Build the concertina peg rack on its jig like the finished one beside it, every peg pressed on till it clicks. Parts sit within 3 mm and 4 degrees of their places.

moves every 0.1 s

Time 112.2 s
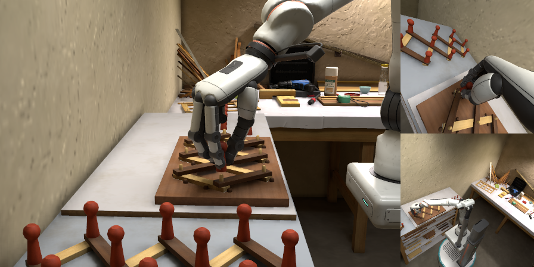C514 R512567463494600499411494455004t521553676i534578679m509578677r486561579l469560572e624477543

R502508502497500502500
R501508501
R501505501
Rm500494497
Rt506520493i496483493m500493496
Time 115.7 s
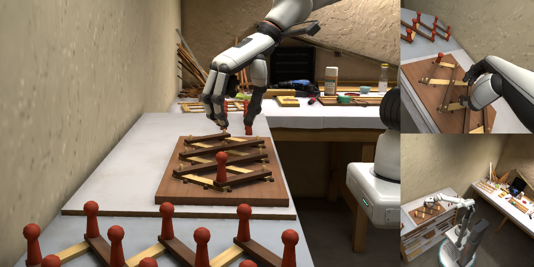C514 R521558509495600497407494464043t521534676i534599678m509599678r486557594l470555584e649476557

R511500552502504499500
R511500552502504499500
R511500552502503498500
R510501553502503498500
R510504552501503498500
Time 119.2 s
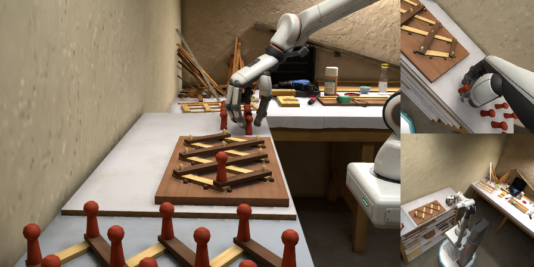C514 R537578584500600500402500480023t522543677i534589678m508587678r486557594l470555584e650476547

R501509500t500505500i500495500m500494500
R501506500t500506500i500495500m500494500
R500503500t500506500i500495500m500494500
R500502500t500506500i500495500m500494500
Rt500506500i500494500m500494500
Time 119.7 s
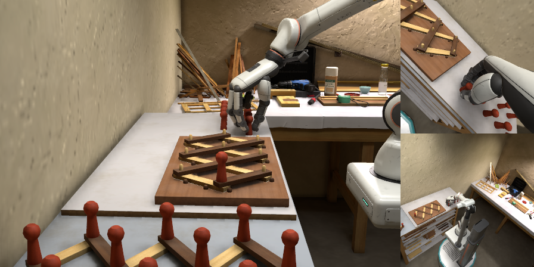C514 R537581584500600500402500480008t522551677i534582678m509578679r486557594l470555584e649476547

Rt500501499i500497500m500499499
Rt500511496i499495498m500495497r500500498l500500499
Rt502521492i497491496m500491494r500500496l501500496
Rt502523492m500490495r500500496
Rt502520494m499491496r500500496l501501496
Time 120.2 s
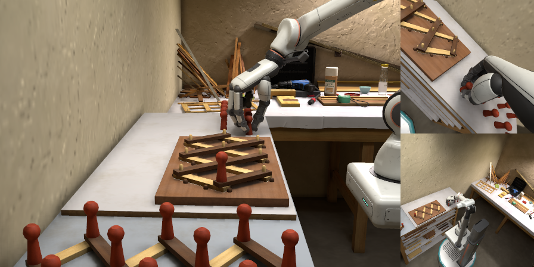C514 R537581584500600500402500480005t522553676i534581678m509577678r486557590l470556581e649476547

R500499500t502519494m499491496r500500496l501501496
R500494500i498490496r500500496
R500489500r500501496l500501497
R501484500i498489496r500501496l500501497
R500482498
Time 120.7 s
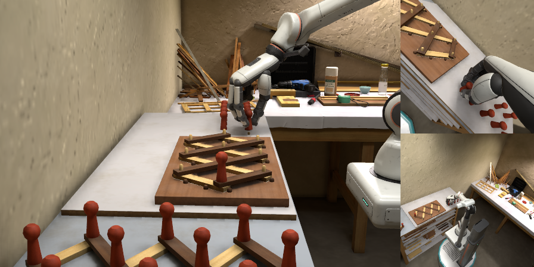C514 R537576584500600500402500480004t522553676i534582678m508577678r486557584l470557576e651476546

R500482486r500501496l500501497
R499483473
R499485459t502519493r499502498l500501498
R499488450500500501500t502522492i497487495m500490495r499502498l500501499
R499490446t502525491i497486495m500489495
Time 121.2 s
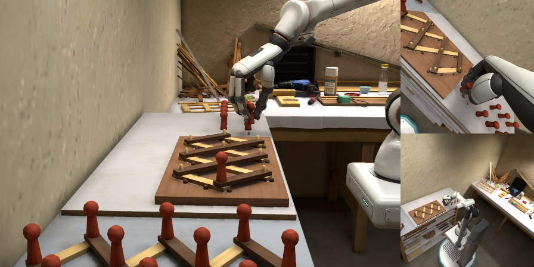C514 R536568565500600501402500480004t522554676i534582678m509577678r486559580l469559573e662479545

R499490445t502526490i497485494m499488494r500502499
R498491446499500501500
R498493447499500502500
R498495445
R499498445t503524491i496483494m500496498
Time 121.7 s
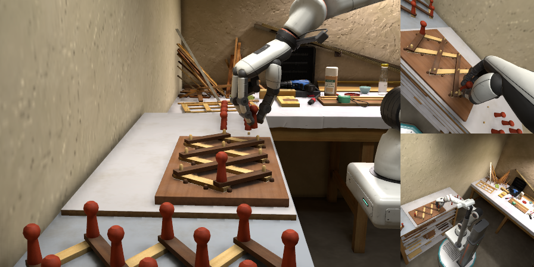C514 R535564535498600502402498480000t521556676i535583678m508571675r486561580l469559573e669481556

R499499444498499501500
R499499445
R498500445499500501500
R498501445499500501500i496481493
R499500445
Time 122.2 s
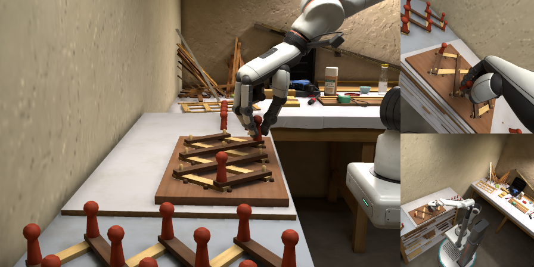C514 R535564505496600502402497480000t521557676i535583679m508571675r486561580l469559573e659478564

R499500446i495480492
R499500446499500501500
R499501448
R499504459
R499507474
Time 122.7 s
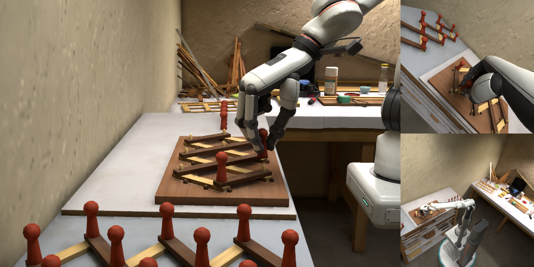C514 R534565479495600502402496480000t520557675i535583679m508571675r486561580l469559573e643475558

R500505488498500501500t505523491i495479492m501497500
hold
Rt505520492i495480492m501499500r499501499
Rt503515495i495483494m500502501l500500499
hold
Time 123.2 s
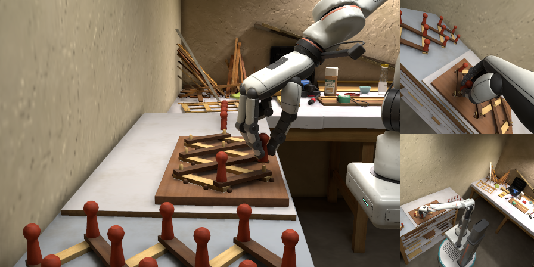C514 R534566477494600501402495480000t521557676i535584679m508571676r485561579l468559572e641475556

Ri495482494
R500499502i496481493l501500500
hold
R501499502
hold
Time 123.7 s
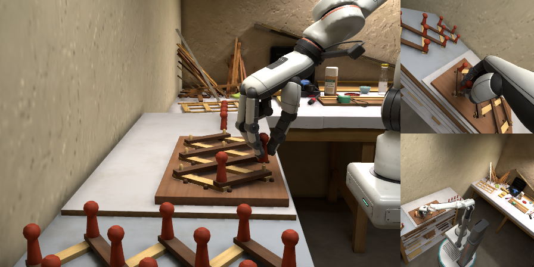C514 R534566477494600501402495480000t521556676i535583679m508571676r485561579l469559572e641475556

hold
R500499501t504516495i495481493m501503502
hold
hold
hold
hold
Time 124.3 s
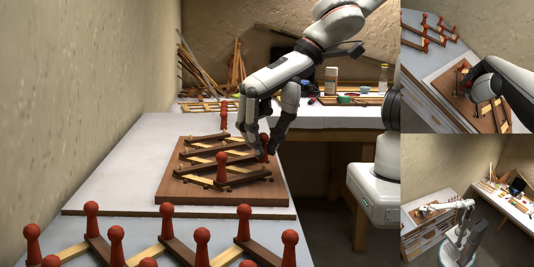C514 R534566477494600501402495480000t522557676i535584679m508571676r485561579l469559572e642475556

R501501502498499501500
R502504504496499502500
R503505505495500503500
R503505504495500503500
R502506502
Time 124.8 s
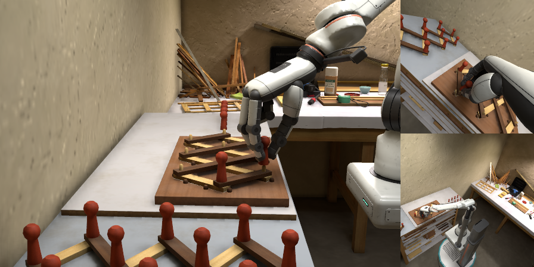C514 R535568478490599494403489480000t522557676i535584679m508571676r485561579l469559572e645475559

R501508501499500500500
R501506500
hold
Rt504518493i495478491
Rt504521492i495477491m500502502
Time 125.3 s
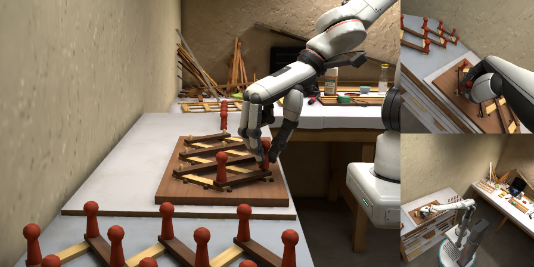C514 R535570478490599493403489480000t522557676i535583679m508571676r485561579l469559572e645475559

R500502501t505523491i494476490m500500501
R500506501
R501511502500501500500
R501514502i495478491m501502501
R500515502
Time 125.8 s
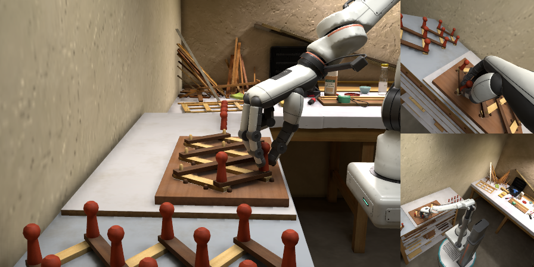C514 R535572478490599493403488481000t522557676i535584679m508571676r485561579l469559572e644475559

R500515502t503524490i497483494m500493495
hold
hold
hold
R500506501t502518493i496488496m500495498
